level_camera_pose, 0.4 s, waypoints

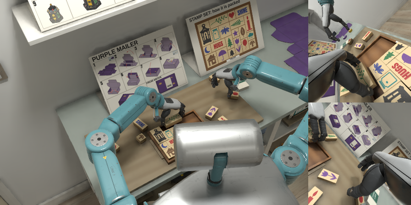R 242 1045 960, 0 100 0, -63 0 78, 67, tips 15 6 124, 21 88 126, 4 88 126. L 24 1106 858, 1 100 0, -87 0 -49, 75, tips 15 -1 125, 21 -90 126, 4 -91 125. Base. Camera 1182, -4 76 65, 100 5 0
R560761490500600500437500578067t500500500i500500500m500500500 L506777464501600500413500451075t500500500i500500500m500500500 B500500500

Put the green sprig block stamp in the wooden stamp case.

L506779464501600499412501452060t500490501i500506501m500503500
